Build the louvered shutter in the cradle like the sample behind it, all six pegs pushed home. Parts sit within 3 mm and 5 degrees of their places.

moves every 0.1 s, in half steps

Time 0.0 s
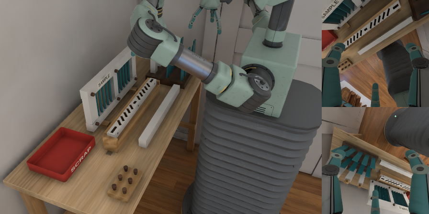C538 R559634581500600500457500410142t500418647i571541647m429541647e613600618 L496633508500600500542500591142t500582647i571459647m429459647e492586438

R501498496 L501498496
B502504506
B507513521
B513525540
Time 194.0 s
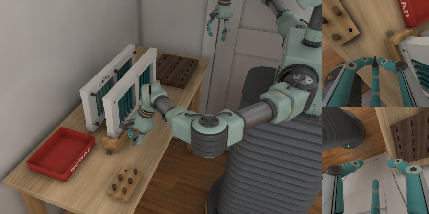C538 R575644581500600500470500595062t500461647i533519646m466520647e632600620 L480696453468594510412467535010t500512646i511493646m489494646e534630386

L573504670526502556500
L573506668526502556500
L573506668526500556500
L571506668526500556500i473517479
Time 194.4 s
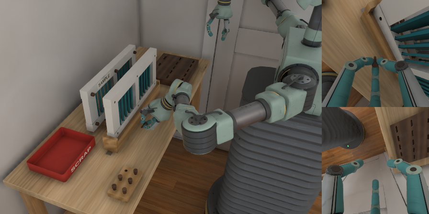C538 R575645581500600500470500595062t500461647i533519646m466520647e632600620 L490697478443580521426440530010t500512646i511493646m489494646e529636395

L569506667526500556500
L569506667526500556500
L569506667526500558500
L569506665526500558500
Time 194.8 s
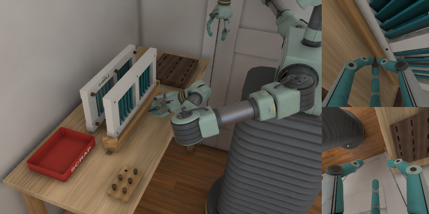C538 R575645581500600500470500595062t500461647i533519646m466520647e632600620 L497698500426560529444420523010t500512646i511494646m489494646e524650416

L569506665526500558500
L569506665524500558500e542612678
L569508665524500558500e556598678
L568508663524500558500e568582675
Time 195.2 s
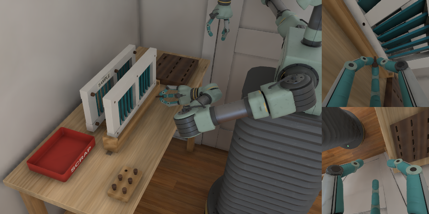C538 R575645581500600500470500595062t500461647i533519646m466520647e632600620 L508699529411528535474404510010t500512646i511494646m489494646e529668443

L554512657523502554500e571560666
L536514644519502549500e569536651
L502516613513502534500
L475516577509502521500
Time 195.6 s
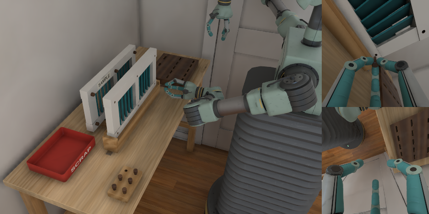C538 R575645581500600500470500595062t500461647i533519646m466520647e632600620 L512701550407503537497400501010t500512646i511494646m489494646e539676466

L468510540
L475504517
hold
hold
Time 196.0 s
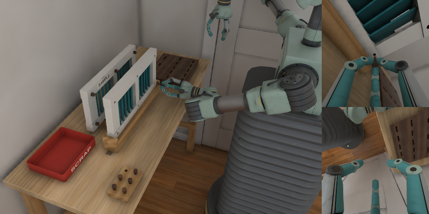C538 R575645581500600500470500595062t500461647i533519646m466520647e632599620 L509702554407499537500400499010t500512646i511494646m489494646e541675472

hold
hold
hold
L501498496
L499498494
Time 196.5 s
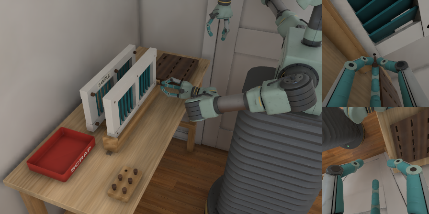C538 R575645581500600500470500595062t500461647i533519646m466520647e632600620 L509702554407500537500400500010t500512646i511494646m489494646e541674472

hold
hold
L501496496
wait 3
L498498498
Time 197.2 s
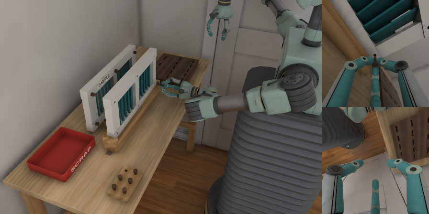C538 R575645581500600500470500595062t500461647i533519646m466520647e632600620 L508702554407500537500400500010t500512646i511494646m489494646e540674471

L494498499500498502500
L490498501502498502500
L488496502
L488496502502500502500
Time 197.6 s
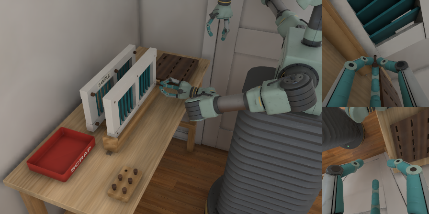C538 R575645581500600500470500595062t500461647i533519646m466520647e632600620 L507702554407499536501400499010t500512646i511494646m489494646e540674472

L488496502
L488496502
L488496502
L487496504
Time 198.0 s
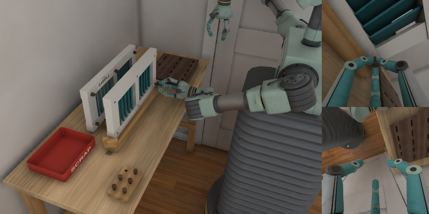C538 R575645581500600500470500595062t500461647i533519646m466520647e632600620 L505702555407498537502400499010t500512646i511494646m489494646e540673472

L487496504
L487496504
L486498502
L488498502
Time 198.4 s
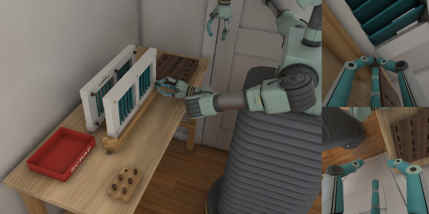C538 R575645581500600500470500595062t500461647i533519646m466520647e632600620 L503702556407498537502400499010t500512646i511493646m489493646e540672473

L488498502
L492496501
hold
hold
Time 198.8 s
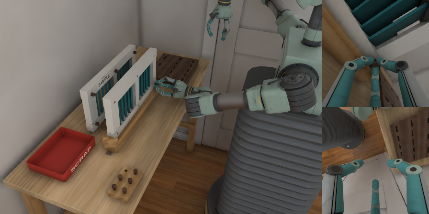C538 R575645581500600500470500595062t500461647i533519646m466520647e632600620 L501702556407498537502400499010t500512646i511494646m489493646e540672474

Lm526517479
hold
hold
Lt500489494i485510491m514509491
Lt500499500i499500500m501500500
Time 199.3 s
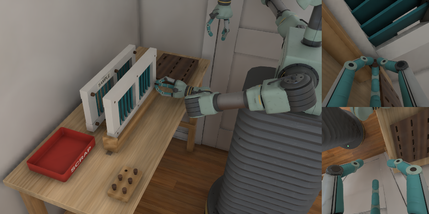C538 R575645581500600500470500595062t500461647i533519646m466520647e632600620 L501702556407498537501400499010t500513646i512494647m489493646e540672473

Lt500501500i501499500m499499500
Lt500502500i502499500m498499500
Lt500503499i502499499m496498500
Lt500505499i504498499m494497500
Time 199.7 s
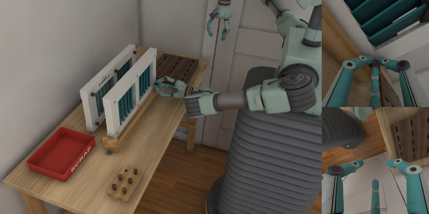C538 R575645581500600500470500595062t500461647i533519646m466520647e632600620 L501702556407498537502400499015t500516646i514492647m488493646e540672473

Lt500505500i504497500m493497501
Li504497500m492496502
Li504497501m491496503
Li503497501m490496503
Li503497501m490496503
